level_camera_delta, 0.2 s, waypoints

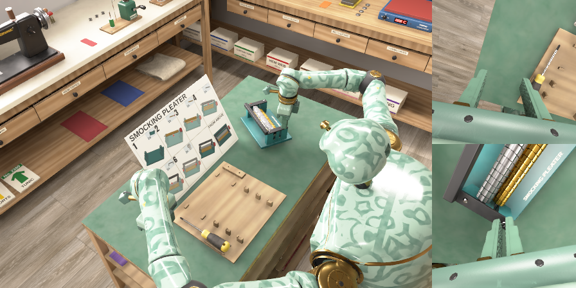R 230 1007 1088, 1 100 -1, 35 0 94, 7. L -183 913 561, 0 100 0, 49 0 87, 52. Base. Camera 1097, -3 71 70, 100 4 0

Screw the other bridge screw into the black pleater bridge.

R500498500500500500493 L510506506500502500500 B500500500
